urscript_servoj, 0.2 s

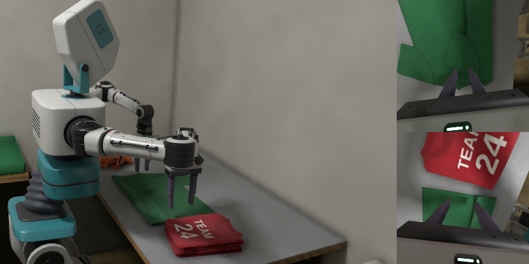R joints 96 55 -101 117 91 -83 -28, 398 -229 64, -1 0 -100, -100 -1 1, 75. L joints 95 39 -99 115 92 -83 -14, 391 141 66, -1 1 -100, -100 0 1, 34. Torso joints 318. Base. Camera -269 -1450 725, 49 83 -27, 87 -49 8
servoj([1.6749, 0.9567, -1.7628, 2.0480, 1.5837, -1.4545, -0.4920]) # right
rq_move(105) # right
servoj([1.6619, 0.6875, -1.7338, 2.0139, 1.6031, -1.4547, -0.2501]) # left
rq_move(188) # left
set_torso([0.318])
set_base([0.000, 0.000, 0.0000])

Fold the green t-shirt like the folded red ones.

servoj([1.6889, 0.9113, -1.7773, 1.9421, 1.6006, -1.4383, -0.5545]) # right
rq_move(129) # right
servoj([1.6510, 0.6133, -1.7210, 1.8174, 1.6106, -1.4638, -0.3713]) # left
rq_move(176) # left
set_torso([0.319])
